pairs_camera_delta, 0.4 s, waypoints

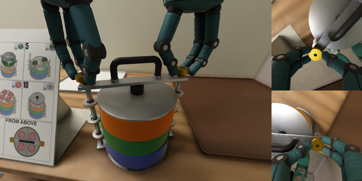R 89 -46 211, 4 86 51, 94 -21 28, 18, tips 0 -18 145, 12 17 146, -12 16 147. L -84 -30 179, -3 85 53, 72 38 -58, 19, tips 0 18 145, 12 -18 146, -12 -19 146. Base. Head -1 30. Camera 260, 0 -87 -50

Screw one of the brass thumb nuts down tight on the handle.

R: position x=+0 y=+1 z=+1 rotation rx=+0.0 ry=+16.2 rz=+9.1 grip=-15 thumb thumb_x=+0 thumb_y=+10 thumb_z=-3 index index_x=+0 index_y=-9 index_z=-3 middle middle_x=+0 middle_y=-8 middle_z=-2 | L: position x=-2 y=+2 z=-1 rotation rx=+0.0 ry=+43.6 rz=+25.3 grip=-15 thumb thumb_x=+0 thumb_y=-9 thumb_z=-4 index index_x=+0 index_y=+7 index_z=-2 middle middle_x=+0 middle_y=+7 middle_z=-2
